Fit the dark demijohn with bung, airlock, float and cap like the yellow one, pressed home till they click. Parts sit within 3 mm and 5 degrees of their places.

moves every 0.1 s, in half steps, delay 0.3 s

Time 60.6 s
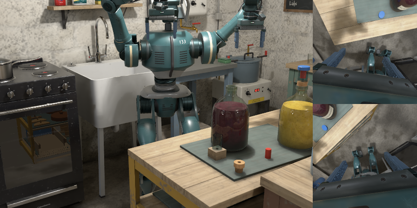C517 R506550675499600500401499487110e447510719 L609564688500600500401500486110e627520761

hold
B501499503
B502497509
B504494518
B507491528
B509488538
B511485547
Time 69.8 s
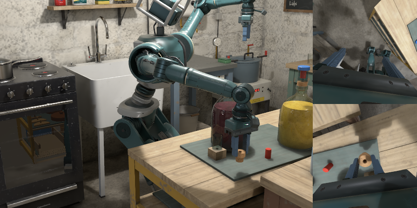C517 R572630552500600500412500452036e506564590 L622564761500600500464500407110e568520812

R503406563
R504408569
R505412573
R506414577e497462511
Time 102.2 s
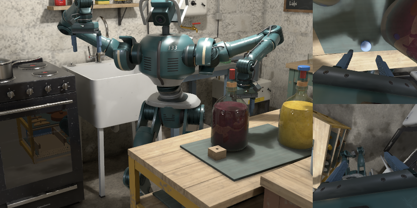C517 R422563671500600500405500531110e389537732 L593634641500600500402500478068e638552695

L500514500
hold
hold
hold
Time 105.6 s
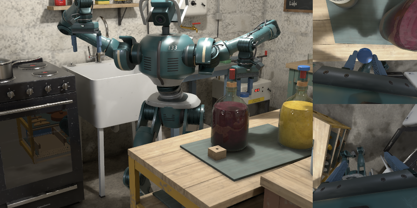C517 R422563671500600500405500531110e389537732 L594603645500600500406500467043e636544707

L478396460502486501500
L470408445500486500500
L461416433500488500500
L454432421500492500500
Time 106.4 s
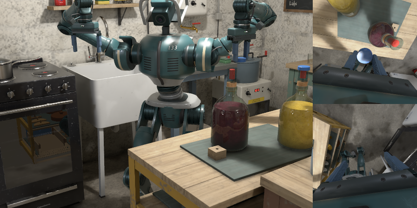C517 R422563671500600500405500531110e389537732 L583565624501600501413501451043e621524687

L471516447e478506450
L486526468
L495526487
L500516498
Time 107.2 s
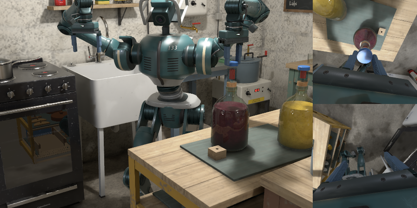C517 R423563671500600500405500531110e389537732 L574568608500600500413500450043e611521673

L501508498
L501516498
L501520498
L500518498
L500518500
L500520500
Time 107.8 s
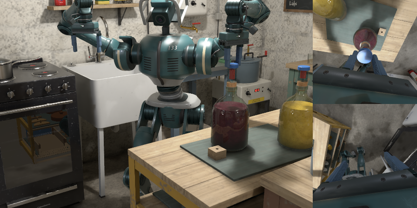C517 R423563671500600500405500531110e389537732 L574570608500600500413500450043e612522672

L500510500
L502508500500500500500
hold
hold
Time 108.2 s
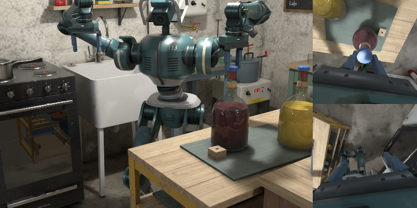C517 R422563671500600500405500531110e389537732 L574572608500600500413500450043e612523672

L500518498
L500524498
L502526500
hold
hold
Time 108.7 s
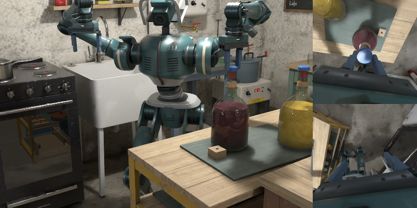C517 R422563672500600500405500531110e389537732 L574572608500600499413500450043e612523672

L501524498
hold
L501516498
L501508498
L501500498
L501496498
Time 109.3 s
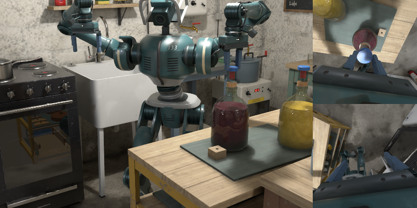C517 R422563672500600500405500531110e388538732 L574573608500600499413500450043e613523672

hold
hold
hold
L502494500500500500515
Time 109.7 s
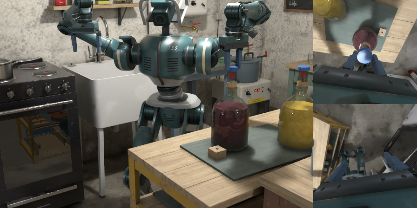C517 R422563671500600500405500531110e389538732 L574573608500600500413500450043e612523672

hold
hold
hold
hold
hold
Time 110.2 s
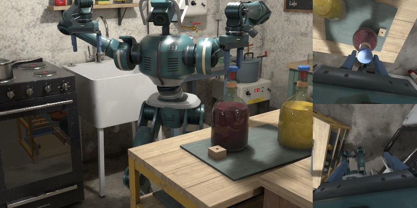C517 R423563671500600500405500531110e389537732 L574572608500600500413500450058e612523672

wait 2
L498486500
L497472503500502500506
L486466512500510500500
L477472522500520500514
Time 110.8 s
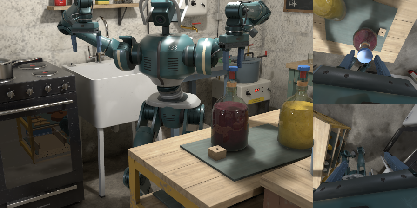C517 R423563671500600500405500531110e389537732 L574572608500600500413500450058e612523672

L472482527500530500500
L472488527500534500508
L475494525500536500500
L477496522500536500508
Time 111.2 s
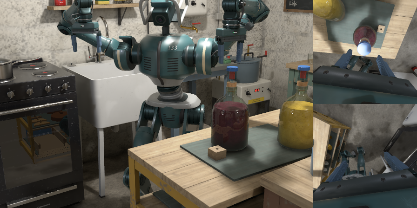C517 R422563671500600500405500531110e389537732 L570565612500600500407500462073e611521674

L477498522500538500500
L479498522500538500508
L479500522502538500500
L477500522502536500508
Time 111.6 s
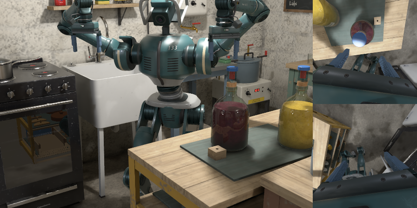C517 R422563671500600500405500531110e389537732 L565564616500600500401500484089e611521674

L475500523500536500500
L473498525500536502505
L467500533500530502500
L463500536500522500500
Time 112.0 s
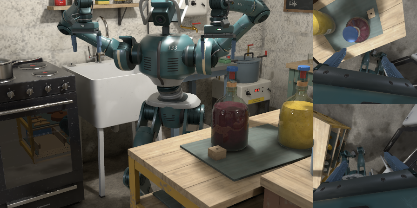C517 R422563671500600500405500531110e389537732 L560564621501600500401501515105e612521674

L468500530
L478500520
L488500511
hold
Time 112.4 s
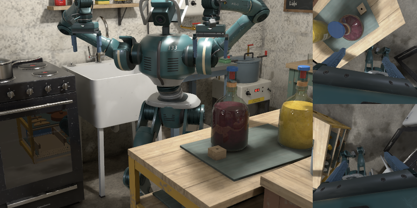C517 R422563671500600500405500531110e389537732 L553564627500600500405500531110e611521674

L500500500
hold
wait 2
L499498515
L497496532
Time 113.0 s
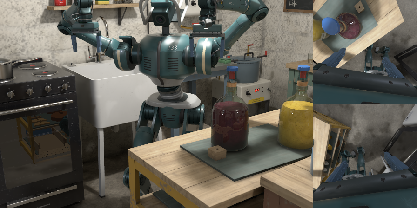C517 R422563671500600500405500531110e389537732 L551564629500600500405500531110e610519674

L494494553
L491492566
L492492568
L494492559
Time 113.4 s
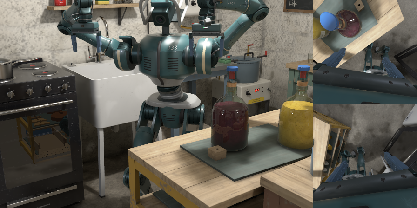C517 R422563671500600500405500531110e389537732 L550563635500600500405500531110e611519677

L496494544
L496496528
L497498515
hold
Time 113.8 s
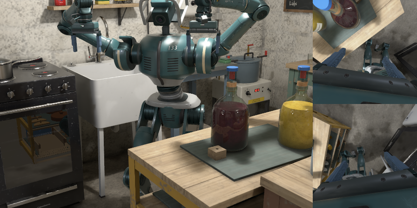C517 R422563671500600500405500531110e389537732 L549561646500600499405500531110e613519682

hold
hold
hold
hold
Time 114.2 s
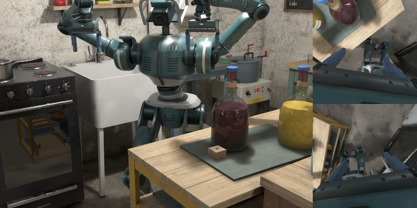C517 R422563671500600500405500531110e389537732 L548561649500600500405500531110e614519684

hold
hold
hold
hold
